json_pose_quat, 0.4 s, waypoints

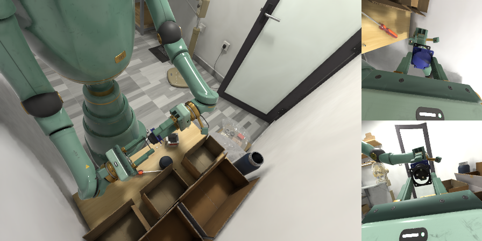R 388 -204 940, 41 84 35, 90 -44 -1, 47. L 409 -160 968, -41 -85 -34, -15 -30 94, 49. Base. Camera 504 -407 1461, -9 57 -82, 88 43 20
{"right": {"position": [0.388, -0.204, 0.940], "rotation": [0.437, -0.485, -0.302, -0.694], "gripper": 0.047}, "left": {"position": [0.409, -0.160, 0.968], "rotation": [0.561, 0.796, -0.186, -0.129], "gripper": 0.049}, "base": [0.000, 0.000, 0.000]}

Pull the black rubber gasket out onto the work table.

{"right": {"position": [0.385, -0.206, 0.921], "rotation": [0.415, -0.531, -0.330, -0.661], "gripper": 0.045}, "left": {"position": [0.412, -0.152, 0.971], "rotation": [0.562, 0.796, -0.186, -0.129], "gripper": 0.039}}
